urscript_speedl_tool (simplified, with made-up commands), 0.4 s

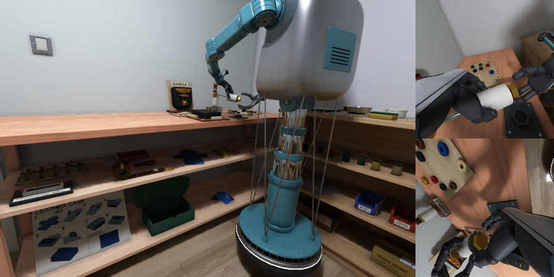R 243 51 1377, -87 -20 45, -17 98 9, 67, tips 15 6 124, 24 88 126, 6 87 125. L 169 34 1409, 37 91 -20, -47 0 -88, 44, tips 15 -18 124, 20 -76 125, 4 -77 125. Base. Camera 996, 1 24 97, 100 -5 0

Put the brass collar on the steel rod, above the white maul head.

right: speedl(in_tool([0.092, -0.024, 0.003, -0.04, 0.27, 0.20]), a=5)
right: rq_move(78)
right: set_thumb([0.000, 0.000, 0.000])
right: set_index([0.000, 0.000, 0.000])
right: set_middle([0.000, 0.000, 0.000])
left: speedl(in_tool([0.000, 0.000, 0.000, 0.00, 0.00, 0.00]), a=5)
left: rq_move(180)
left: set_thumb([0.000, 0.000, 0.000])
left: set_index([0.000, 0.000, 0.000])
left: set_middle([0.000, 0.000, 0.000])
set_base([0.000, 0.000, 0.000])
